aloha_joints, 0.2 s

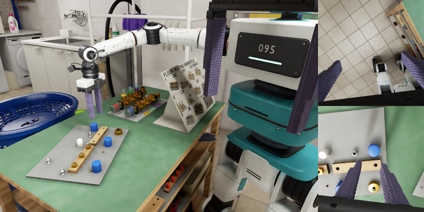R joints 96 67 -109 70 -83 79 -122, 481 -528 903, -1 0 -100, -83 -56 1, 40. L joints 116 31 -82 79 -71 115 -127, 474 183 1207, 0 0 -100, 0 -100 0, 128. Torso joints 388. Base. Camera 737 354 1328, -51 -76 -41, -83 55 1
[2.019, 0.550, -1.423, 1.374, -1.245, 2.006, -2.216, 1.00, 1.676, 1.169, -1.901, 1.224, -1.449, 1.376, -2.131, 0.31, 0.388, 0.000, 0.000, 0.000]

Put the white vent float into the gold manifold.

[2.018, 0.550, -1.423, 1.373, -1.244, 2.006, -2.216, 1.00, 1.620, 1.016, -1.879, 1.103, -1.426, 1.348, -2.187, 0.31, 0.388, 0.000, 0.000, 0.000]
